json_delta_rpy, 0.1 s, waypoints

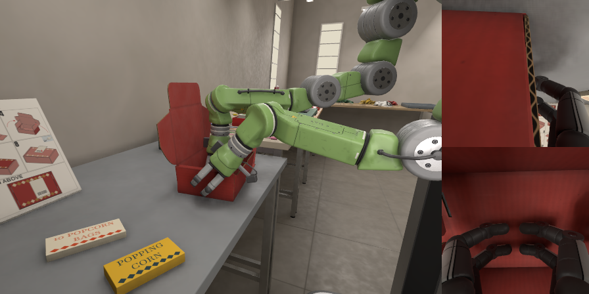R 536 -20 -4, 1 0 -100, 5 100 0, 13, tips 18 -16 126, 18 14 126, -18 13 126, -18 -13 126. L 549 120 26, 64 -4 -77, 5 100 -1, 11, tips 18 13 129, 18 -14 128, -18 -12 129, -18 13 129. Base. Camera 344 706 300, 24 -94 -25, -97 -25 2

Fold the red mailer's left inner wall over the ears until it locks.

{"right": {"position": {"x": -4.9, "y": -1.9, "z": -13.9}, "rotation": {"roll": 0.4, "pitch": 0.5, "yaw": 0.0}, "grip": 0.18, "thumb": {"thumb_x": 0.0, "thumb_y": -4.0, "thumb_z": 4.0}, "index": {"index_x": 0.0, "index_y": 5.9, "index_z": 4.0}, "middle": {"middle_x": 0.0, "middle_y": 5.3, "middle_z": 3.9}, "ring": {"ring_x": 0.0, "ring_y": -5.8, "ring_z": 3.9}}, "left": {"position": {"x": 0.1, "y": 0.2, "z": -12.7}, "rotation": {"roll": 0.1, "pitch": 0.8, "yaw": -0.1}, "grip": 0.04, "thumb": {"thumb_x": 0.0, "thumb_y": -2.7, "thumb_z": -0.9}, "index": {"index_x": 0.0, "index_y": 3.3, "index_z": -1.1}, "middle": {"middle_x": 0.0, "middle_y": 3.1, "middle_z": -1.6}, "ring": {"ring_x": 0.0, "ring_y": -4.5, "ring_z": -1.5}}, "base": {"forward": -0.5, "left": 0.1, "turn_left": 0.0}}
